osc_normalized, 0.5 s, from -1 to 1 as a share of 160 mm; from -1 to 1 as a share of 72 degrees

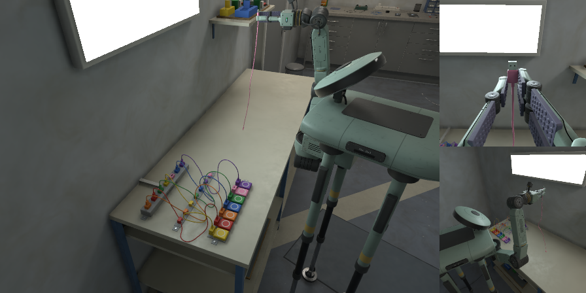R 600 -129 1525, 95 30 -6, 30 -95 0, 15. Base. Camera -147 1064 1810, 52 -63 -57, -77 -64 -1

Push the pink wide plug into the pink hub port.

[-0.087, 0.346, -0.379, -0.032, 0.117, -0.007, 0.80, 0.000, 0.000, 0.000]
